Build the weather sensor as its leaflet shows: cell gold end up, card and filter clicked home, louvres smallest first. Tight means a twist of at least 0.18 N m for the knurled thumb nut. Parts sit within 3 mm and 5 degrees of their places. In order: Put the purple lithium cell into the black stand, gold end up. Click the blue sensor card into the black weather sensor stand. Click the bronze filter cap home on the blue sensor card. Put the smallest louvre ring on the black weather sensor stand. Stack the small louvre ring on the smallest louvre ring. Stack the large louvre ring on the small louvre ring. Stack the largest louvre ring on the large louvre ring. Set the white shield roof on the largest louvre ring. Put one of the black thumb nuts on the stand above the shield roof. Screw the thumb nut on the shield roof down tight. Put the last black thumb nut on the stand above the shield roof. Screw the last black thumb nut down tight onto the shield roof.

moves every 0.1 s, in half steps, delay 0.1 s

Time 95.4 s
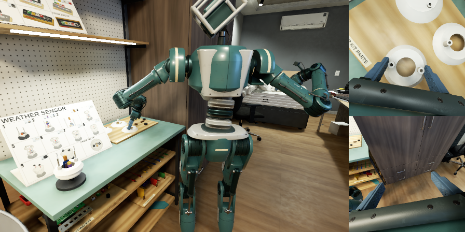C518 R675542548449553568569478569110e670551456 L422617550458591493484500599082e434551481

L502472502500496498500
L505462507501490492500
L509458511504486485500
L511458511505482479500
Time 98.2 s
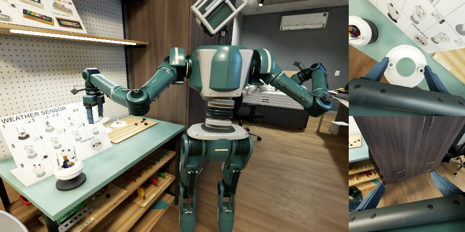C518 R675542548449553568569478569110e670551456 L405574458495600501512500599082e468540420

L473506399503522522500e549540502
L473508401505522524500e543534505
L475512402507524523500e536522501
L476514404507522523500e523524507
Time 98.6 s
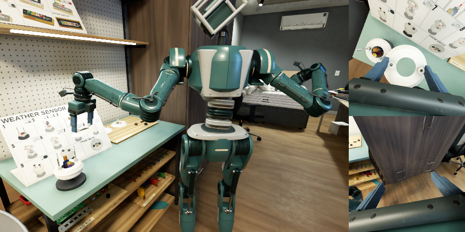C518 R675542548449553568569478569110e670551456 L399575436479598507529500596082e479547419

L476516410507520521500e510524513
L481518428508518517500e503514508
L485520445506514515500e500504502
L490520467503508510500e500504502
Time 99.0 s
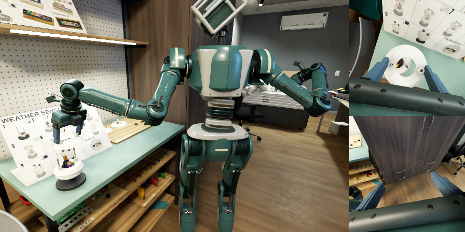C518 R675542548449553568569478569110e670551456 L394578416466593517544500590082e483550420

L496518484
L498512496500502502500
hold
hold
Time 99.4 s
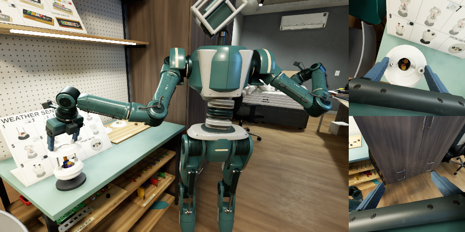C518 R675542548449553568569478569110e670551456 L393582411463591520547500588082e483551421

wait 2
L500502502
L500504502
L502504500
L502506500
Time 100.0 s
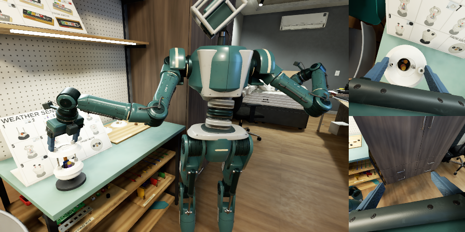C518 R675542548449553568569478569110e670551456 L393582412463591520548500588082e483552421

L500508500
L500508500
L500508500
L500510500
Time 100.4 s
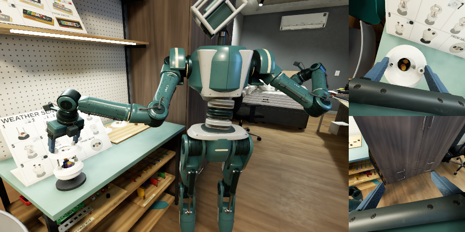C518 R675542548449553568569478569110e670551456 L393584412463591520548500588082e483552421

L500510500
L500506500
hold
hold
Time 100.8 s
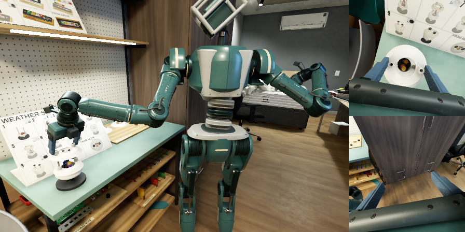C518 R675542548449553568569478569110e670551456 L393586412463591520548500588082e483553421

L500508500
L500516500
L500522500
L500526500
L500532500
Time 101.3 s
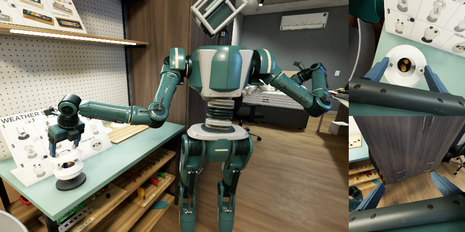C518 R675542548449553568569478569110e670551456 L393589412463591520548500588082e484554422

L500534500
L500530500e498514512
L500522500
L500516500
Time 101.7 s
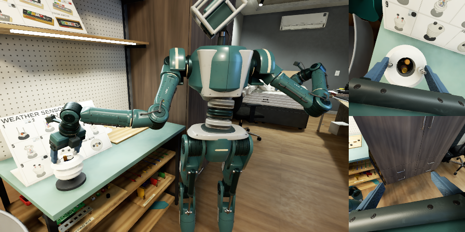C518 R675542548449553568569478569110e670551456 L393596412463591520548500588082e484556424

L500512500
hold
hold
hold
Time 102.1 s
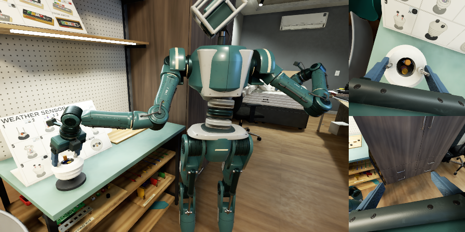C518 R675542548449553568569478569110e670551456 L393598412463591520548500588082e484557425

L500500500500500500515
hold
hold
hold
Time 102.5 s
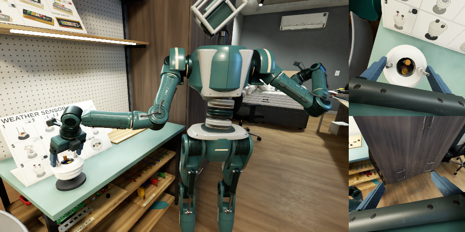C518 R675542548449553568569478569110e670551456 L393598412463591520548500588096e484557425

hold
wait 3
L506488497
L511474495
L519456490
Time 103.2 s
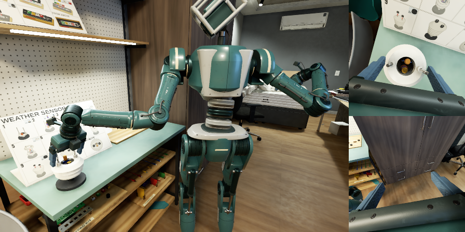C518 R675542548449553568569478569110e670551456 L394596411463591520548500588097e484557424

L523442493
L526434517500496498500e521492489
L527432551500492498500e522502497
L522444576500488498500e519510504
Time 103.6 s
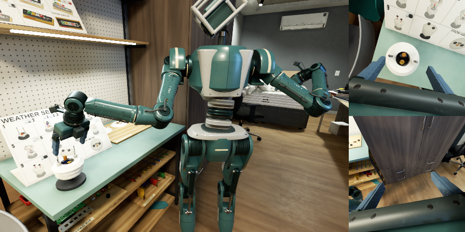C518 R675542548449553568569478569110e670551456 L399583413463591519546501589097e488554421

L518458592500486498500e511516511
L515472599502484498500e504522516
L511480601502484500500e496524519
L511488603502486502500e491526523
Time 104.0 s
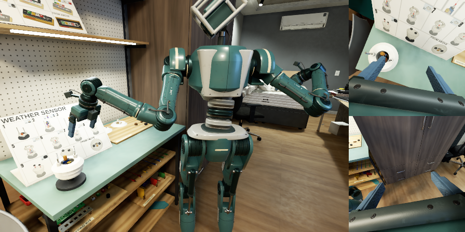C518 R675542548449553568569478569110e670551456 L403575433462591514535500594097e491557423

L512494605502486502500e487526526
L510502606500486502500e481526529
L509506604500486502500e476528533
L507510604502486502500e473516522
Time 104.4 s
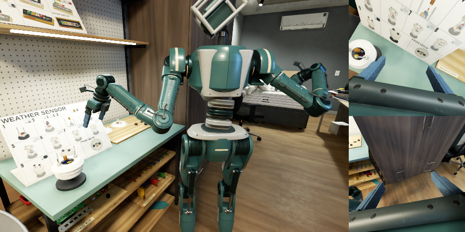C518 R675542548449553568569478569110e670551456 L405574456459590510525501597097e489563429

L505512604502486502500e467500508
L505516600500486502500e458490501
L503518602500486502500e446486505
L501520603502484502500e435486514
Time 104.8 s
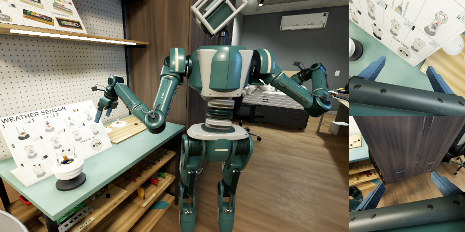C518 R675542548449553568569478569110e670551456 L407577479456590506514501599097e481564432

L499520603502484502500e422478520
L497522603500484502500e406468524
L497524601500484502500e397458533
L495526599502482502500e395452548
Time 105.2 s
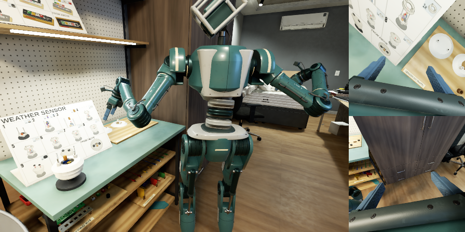C518 R675542548449553568569478569110e670551456 L407582502454589500502501600097e464559436

L493526600502482500500e395446564
L491526602502482500500e399442579
L489524600502482500500e411442592
L486524599502480498500e426446602
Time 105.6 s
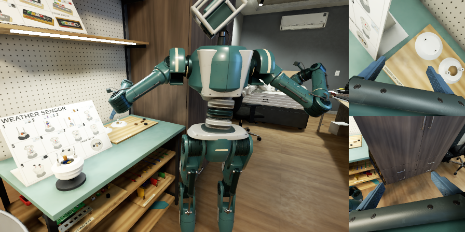C518 R675542548449553568569478569110e670551456 L405588524454589494488501599097e441547450

L486524597502480498500e443456608
L486522582502484498500
L489518568504486498500
L490516562504488498500e489486568
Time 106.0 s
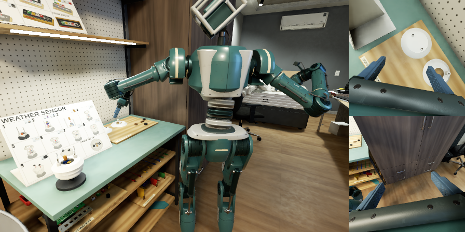C518 R675542548449553568569478569110e670551456 L402593542456589487474501597097e428537473

L488518562504488498500e501508568
L486522562502486498500
L488526566502486498500
L488530576502486498500
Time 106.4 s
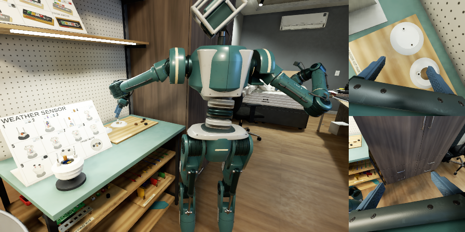C518 R675542548449553568569478569110e670551456 L399598556459590484464500593097e428540488

L486536582502484498500e538528604
L490538576502486498500e533506599
L489536558502488498500e533500581
L494532535e525502553
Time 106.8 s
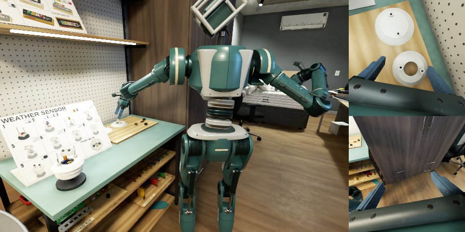C518 R675542548449553568569478569110e670551456 L396605572462590480453501588097e436546509

L500526518502498500500e513500525
L501516508
hold
L502504500
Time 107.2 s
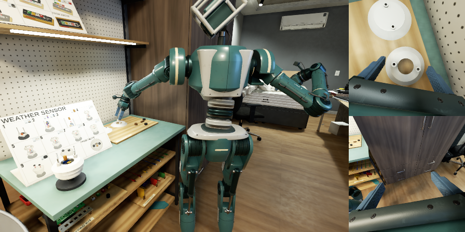C518 R675542548449553568569478569110e670551456 L395609576463591479451500587097e440546517

hold
hold
hold
L500510502
L498520502
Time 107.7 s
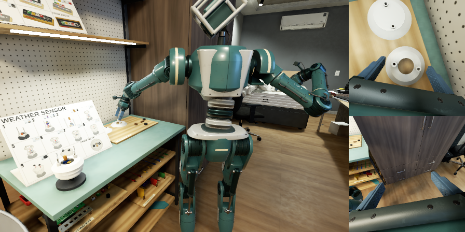C518 R675542548449553568569478569110e670551456 L395609576463591480451500587097e440546517

L499530504
L498534502e508500515
L500528502
L498516502
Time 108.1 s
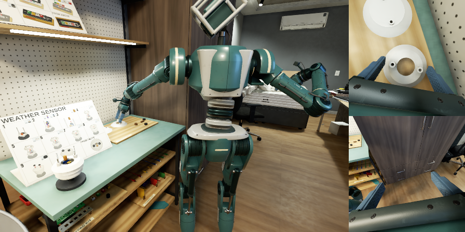C518 R675542548449553568569478569110e670551456 L395615577463591479451500587097e442547520

L500508500
hold
hold
hold
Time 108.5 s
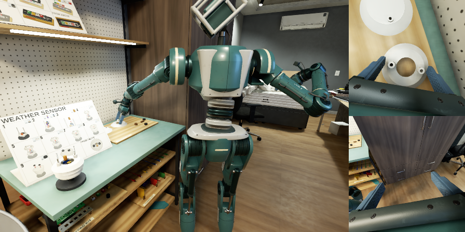C518 R675542548449553568569478569110e670551456 L395618577463591480451500587097e443547521

L500500500500500500460
L500500500500500500460
L500500500500500500460
L500500500500500500460
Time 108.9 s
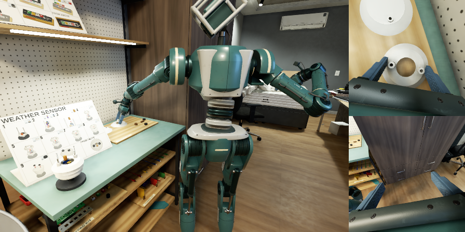C518 R675542548449553568569478569110e670551456 L395618577463591480451500587083e442547521

L500500500500500500490
L500500500500500500490
L500500500500500500490
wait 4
L504486499500498500500
L512474496500496500500
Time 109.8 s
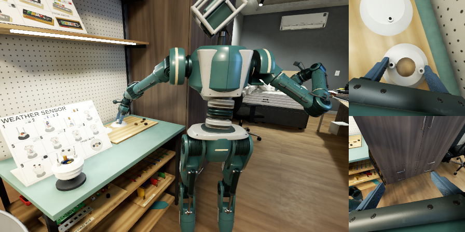C518 R675542548449553568569478569110e670551456 L395617577463591480451500587082e442547521

L530470486501488496500
L554472477503478494500
L573472469507470491500
L588474461509466491500
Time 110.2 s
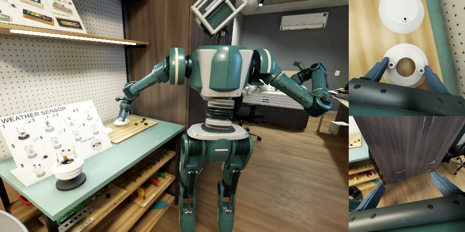C518 R675542548449553568569478569110e670551456 L404611573468592478441499581082e439546514

L595474452509464489500
L596476449509464489500
L596476445509464491500
L593474442509466491500
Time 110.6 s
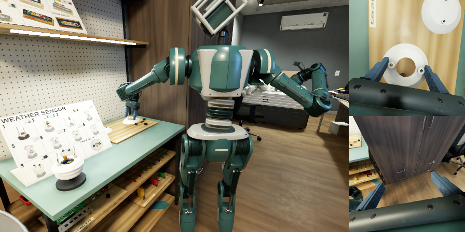C518 R675542548449553568569478569110e670551456 L424605562481596478422499563082e433546501

L584468435509472491500
L572464430509478493500
L550464431507486493500
L530466436e486462437
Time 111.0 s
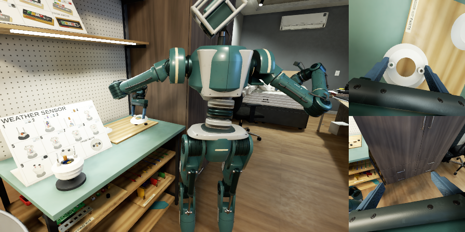C518 R675542548449553568569478569110e670551456 L441598547489598483412499547082e428540486

L518466439501502496500e507508433
L503464429502510498500e522528417
L487462417500516500500e528524408
L476464408498522500500
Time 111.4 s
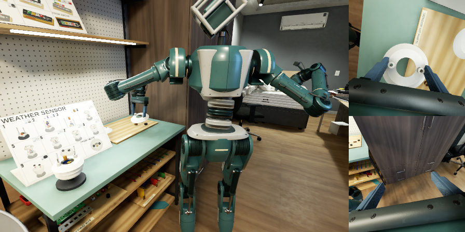C518 R675542548449553568569478569110e670551456 L443590533491599485414500551082e429538471

L467466403496528502500
L459470400494532503500
L455474399494536503500
L455478399495538505500
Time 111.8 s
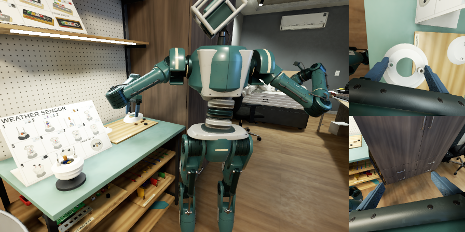C518 R675542548449553568569478569110e670551456 L436583512487598486427500568082e439542448

L453480397495538507500
L453484397495536507500e588500418
L455486397495536507500e602522434
L455490399495538507500e602520447
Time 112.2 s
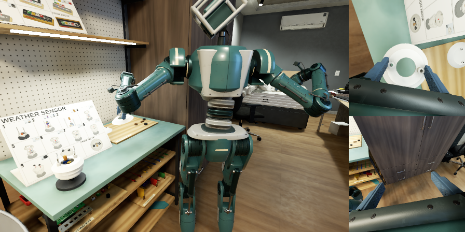C518 R675542548449553568569478569110e670551456 L425579490479597488449500586082e455540428

L455492401497538506500e600522461
L457492399497538506500e596532476
L459494398497538506500e586538491
L459496400499538508500e571540505
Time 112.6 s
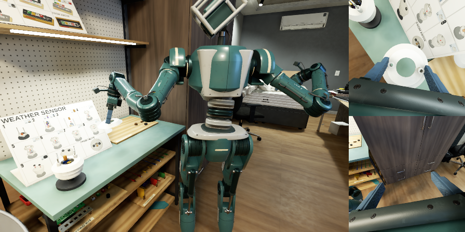C518 R675542548449553568569478569110e670551456 L416577468471596493476500597082e477546419

L459498400499538508500e556534509
L459498400499538508500e538526511
L459500402499538508500e521516509
L459502402499538506500e507512507
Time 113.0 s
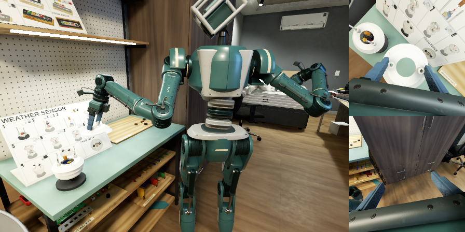C518 R675542548449553568569478569110e670551456 L407576446465594502504499600082e490553420

L459504404501536506500e494504503
L460506406501536508500e482502504
L464510408501536508500e477490497
L468514421501532506500e475480491
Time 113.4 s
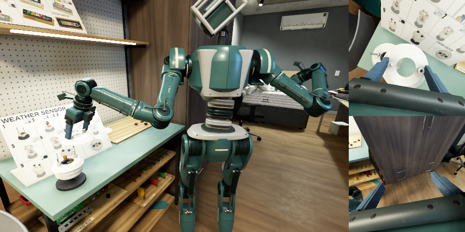C518 R675542548449553568569478569110e670551456 L398577425463592513531499595082e489554421

L474514437501526506500e473486495
L483516460501516504500e475502507
L490520481500508502500e483510512
L495514495498504500500e491508509
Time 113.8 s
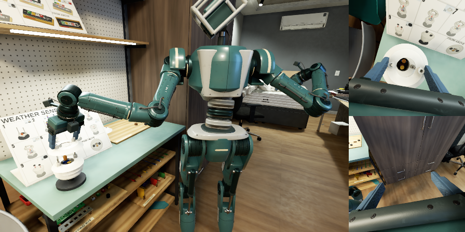C518 R675542548449553568569478569110e670551456 L393580412462590520546500589082e483552421

hold
L500500500
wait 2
L500502500
hold
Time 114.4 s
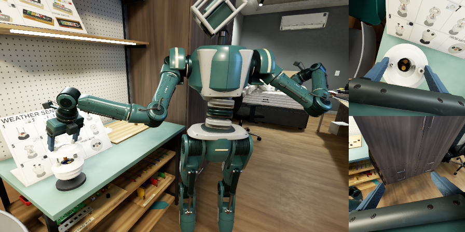C518 R675542548449553568569478569110e670551456 L393582412463591520548500588082e482553422

L500504500
hold
L500506500
L500508500
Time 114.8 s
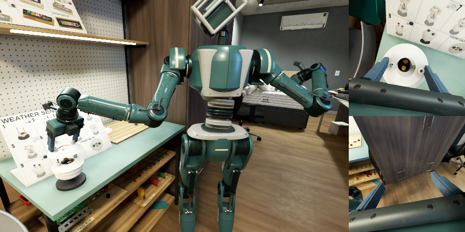C518 R675542548449553568569478569110e670551456 L393582412463591520548500588082e482553422

L500510500
L500510500
L500510500
L500510500
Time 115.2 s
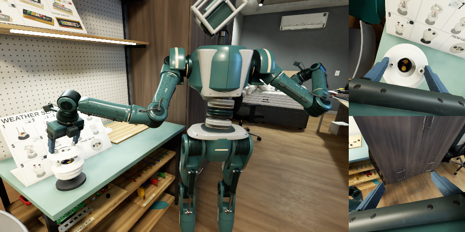C518 R675542548449553568569478569110e670551456 L393584412463591520548500588082e482554422

hold
hold
hold
L500506500
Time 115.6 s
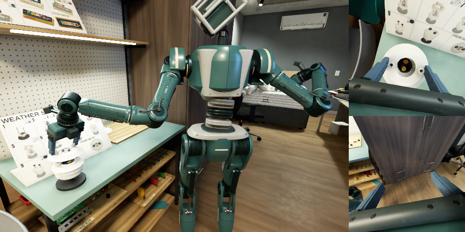C518 R675542548449553568569478569110e670551456 L393586412463591520548500588082e483554423

L500514500
L500522500
L500524500
L500524500
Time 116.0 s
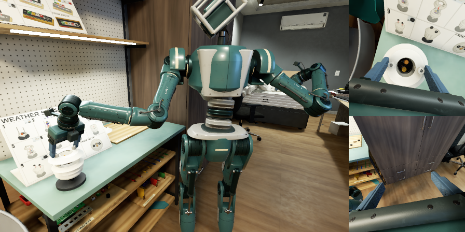C518 R675542548449553568569478569110e670551456 L393589412463591520548500588082e483555423

L500522500
L500516500
L502512500
hold
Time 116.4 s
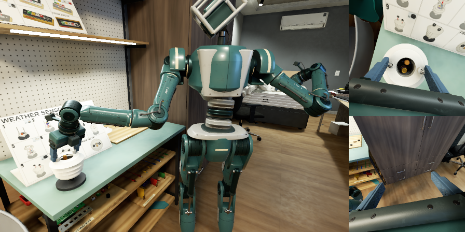C518 R675542548449553568569478569110e670551456 L393593412463591520548500588082e483556424

hold
L500500500500500500515
hold
hold
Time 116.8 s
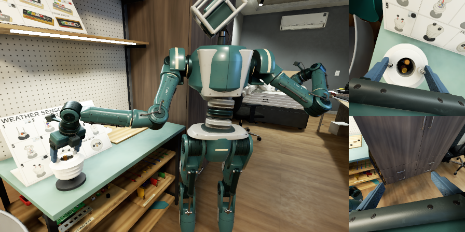C518 R675542548449553568569478569110e670551456 L393594412462590520548500588087e483557424

hold
hold
hold
L504488498e500502500
L509472495
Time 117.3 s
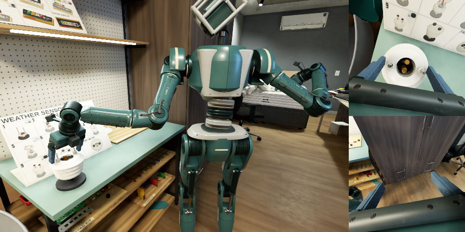C518 R675542548449553568569478569110e670551456 L393594412463591520548500588098e483557424

L518456500
L524446513500498500500
L524446547502494502500e524508501
L522454580502492502500e524520511
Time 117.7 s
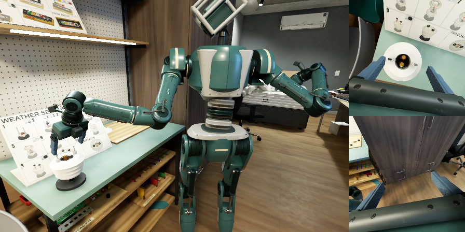C518 R675542548449553568569478569110e670551456 L397584414462590519546500589098e486555422

L521466598502494500500e516524518
L519474604500494500500e511526521
L518480607500494500500e503526522
L518486609502496500500e497524523
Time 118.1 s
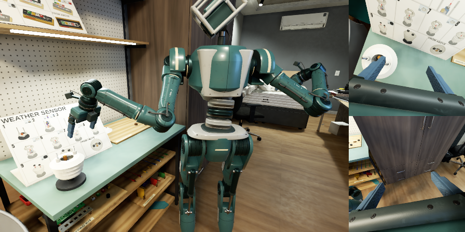C518 R675542548449553568569478569110e670551456 L402576435460590517541501591098e490560426

L518490609502496500500e491522523
L518492609e483522524
L518494609500498498500e477508511
L518496609e472494502
